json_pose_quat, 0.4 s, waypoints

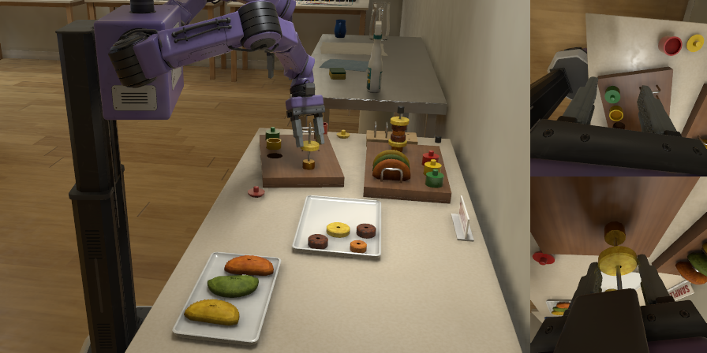R 493 -61 108, 14 -40 -91, 94 34 0, 52. L 426 276 217, 1 4 -100, 95 -30 0, 56. Base. Camera 339 -1600 649, 2 92 -39, 100 -2 1
{"right": {"position": [0.493, -0.061, 0.108], "rotation": [0.176, 0.561, 0.799, -0.126], "gripper": 0.052}, "left": {"position": [0.426, 0.276, 0.217], "rotation": [0.014, -0.806, -0.592, -0.017], "gripper": 0.056}, "base": [0.000, 0.000, 0.000]}

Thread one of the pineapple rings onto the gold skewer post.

{"right": {"position": [0.492, -0.060, 0.072], "rotation": [0.177, 0.561, 0.799, -0.124], "gripper": 0.050}, "base": [0.000, 0.000, -0.001]}
